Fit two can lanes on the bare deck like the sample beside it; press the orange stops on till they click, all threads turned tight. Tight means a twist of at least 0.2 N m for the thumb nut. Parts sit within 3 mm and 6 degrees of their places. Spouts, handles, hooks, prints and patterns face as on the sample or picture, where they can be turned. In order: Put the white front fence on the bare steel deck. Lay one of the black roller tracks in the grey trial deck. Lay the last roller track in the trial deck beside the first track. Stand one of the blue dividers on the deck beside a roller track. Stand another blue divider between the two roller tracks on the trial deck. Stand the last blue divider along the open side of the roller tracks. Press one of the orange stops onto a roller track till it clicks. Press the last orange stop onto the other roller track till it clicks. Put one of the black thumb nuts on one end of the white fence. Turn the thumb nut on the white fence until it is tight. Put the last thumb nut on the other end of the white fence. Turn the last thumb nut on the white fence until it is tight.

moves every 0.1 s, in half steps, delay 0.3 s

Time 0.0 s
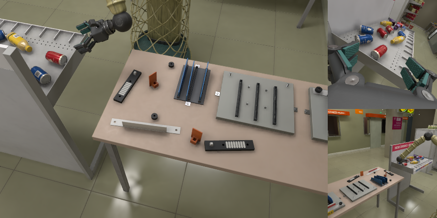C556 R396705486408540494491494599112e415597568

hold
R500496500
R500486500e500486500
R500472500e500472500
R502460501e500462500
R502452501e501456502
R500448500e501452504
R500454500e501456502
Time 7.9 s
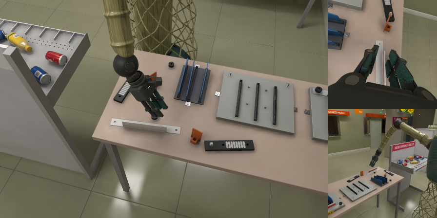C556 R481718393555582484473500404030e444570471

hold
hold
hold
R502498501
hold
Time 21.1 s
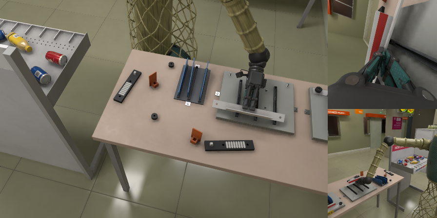C556 R585732412477546414512589544003e531608483

R501502502501500502500
hold
hold
R500500500501500502510
hold
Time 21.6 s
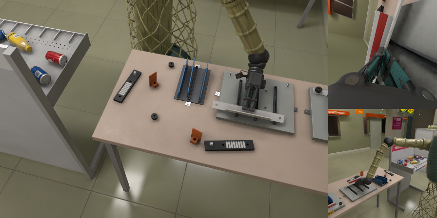C556 R586733412477545414512589544003e531609484

hold
hold
hold
hold
hold
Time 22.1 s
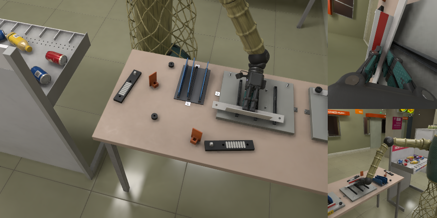C556 R586733412477545414512589544016e531610484

hold
hold
R501498502
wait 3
R503498510
R505498517
R506496521
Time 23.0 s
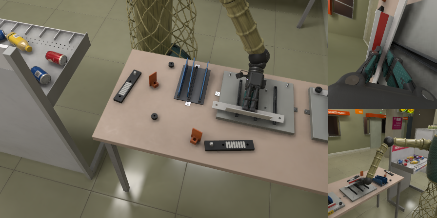C556 R586733412476546414512589544016e531609484

R506494521e498494501
R505492519
R503492518
R505488517
R505490517
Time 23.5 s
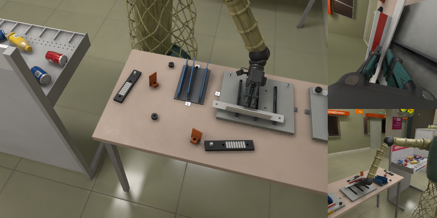C556 R587732417477546414512589544016e532608484

R503494510
hold
hold
R500498500
R501494502
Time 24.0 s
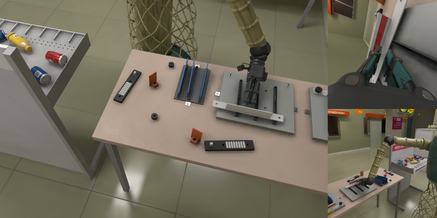C556 R588730420477545414512589544016e533606485

R498474501
R497454497504500499500
R490450493523506500500e457450479
R483460490544510502500e429454464
R478470481556512501500e420468458
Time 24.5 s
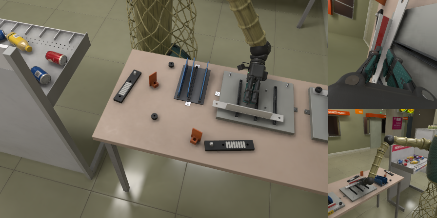C556 R588724420477546415512589545016e532600485

R478478479561512501514e415490458
R476486480563510501500e417512457
R473488479564510498500e424530459
R473490477563512497500e436546466
R473490477563510497500e453558474
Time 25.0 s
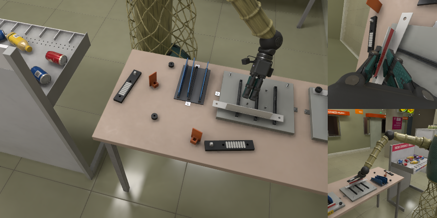C556 R583717416469577444516562577024e511595475

R473492479561508495500e465568479
R476494480555508495500
R485498490532506497500
R495500497
hold
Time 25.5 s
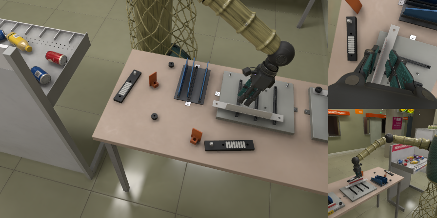C556 R574714409470595504526505596030e500610468

R499498504500500500500
R498504501
R489522499
R482542503
R485550504
